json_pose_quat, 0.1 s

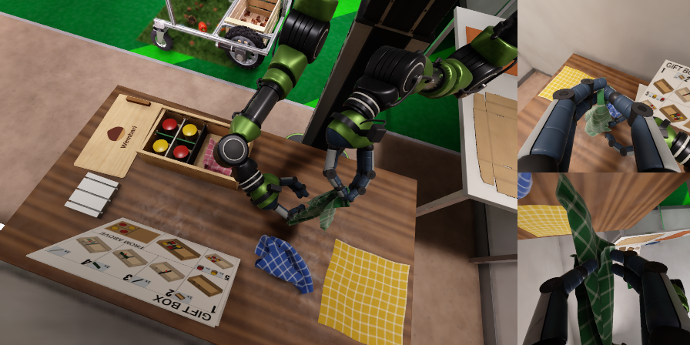R 542 -110 216, -26 83 -49, -96 -26 9, 18, tips 0 -18 145, 12 17 147, -12 17 147. L 563 -56 396, 77 31 -56, 37 -93 0, 0, tips 0 3 146, 12 -4 146, -12 -6 147. Base. Camera 776 -191 813, -41 -8 -91, -34 94 7
{"right": {"position": [0.542, -0.110, 0.216], "rotation": [0.275, -0.671, 0.545, 0.421], "gripper": 0.018, "thumb": [0.000, -0.018, 0.145], "index": [0.012, 0.017, 0.147], "middle": [-0.012, 0.017, 0.147]}, "left": {"position": [0.563, -0.056, 0.396], "rotation": [0.088, -0.868, -0.169, -0.459], "gripper": 0.000, "thumb": [0.000, 0.003, 0.146], "index": [0.012, -0.004, 0.146], "middle": [-0.012, -0.006, 0.147]}, "base": [0.000, 0.000, 0.000]}

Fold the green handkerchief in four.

{"right": {"position": [0.540, -0.102, 0.212]}, "left": {"position": [0.564, -0.056, 0.396], "thumb": [0.000, -0.017, 0.134], "index": [0.012, 0.011, 0.139], "middle": [-0.012, 0.011, 0.139]}}
